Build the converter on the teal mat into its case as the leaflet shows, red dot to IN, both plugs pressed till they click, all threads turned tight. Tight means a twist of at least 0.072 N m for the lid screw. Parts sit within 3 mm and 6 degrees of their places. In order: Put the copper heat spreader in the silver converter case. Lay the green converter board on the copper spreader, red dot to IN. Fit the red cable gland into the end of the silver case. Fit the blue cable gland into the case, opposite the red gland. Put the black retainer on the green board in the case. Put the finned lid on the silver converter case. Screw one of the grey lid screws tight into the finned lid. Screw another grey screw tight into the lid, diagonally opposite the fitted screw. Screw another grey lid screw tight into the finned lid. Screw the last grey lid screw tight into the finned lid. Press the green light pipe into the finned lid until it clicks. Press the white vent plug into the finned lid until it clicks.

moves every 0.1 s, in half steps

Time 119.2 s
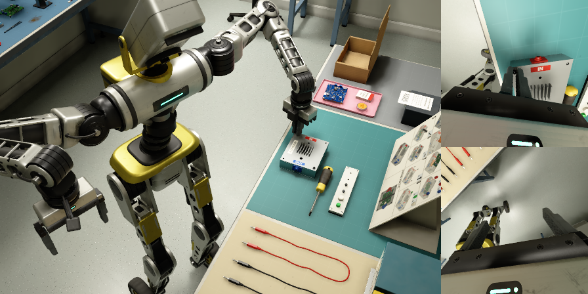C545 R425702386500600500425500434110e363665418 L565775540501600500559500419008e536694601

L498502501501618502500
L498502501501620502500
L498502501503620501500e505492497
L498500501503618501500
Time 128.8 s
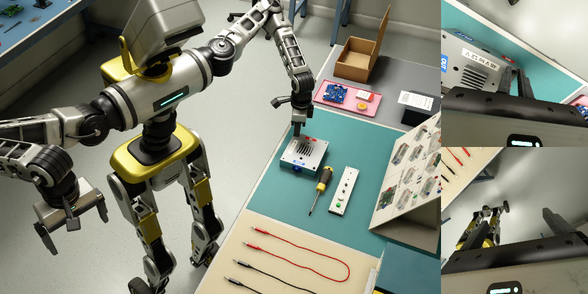C545 R425702386500600500425500434110e363665418 L565775540500600500516500599014e539688599

L500500500500382500500e498508501
L500500500500382500500
L502500499499380498500e498508501
L500500500500380500500
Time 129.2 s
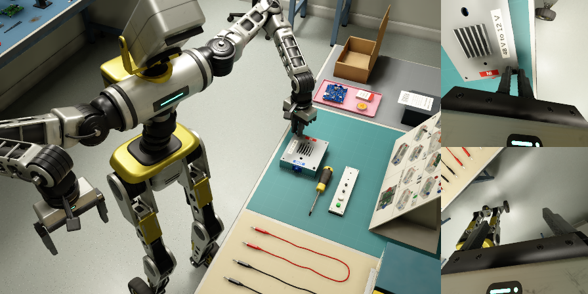C545 R425702386500600500425500434110e363665418 L565775540501600500426500567014e538689599

L500500500500380500500e498512501
L500500500500380500500
L500500500499380498500
L498500501500380500500e497506504
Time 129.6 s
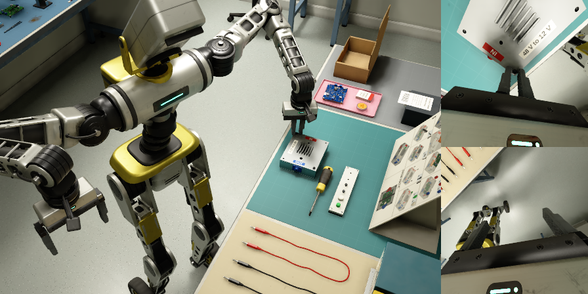C545 R426702386500600500425500434110e363665418 L565775540500600500400501495014e538691600

L500500500500382500500
L502500499500382500500
L500500500500380500500e497510504
L500500500499380498500
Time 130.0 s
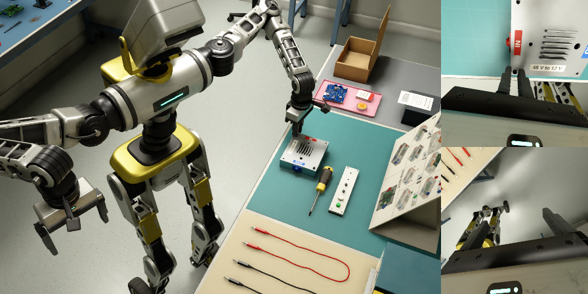C545 R426703386500600500425500434110e363665418 L565775540500600501450501413014e538692600

L500500500499380498500
Re499500498 L500500500500380500500e495508503
L500500500500382500500
L500500500499382498500
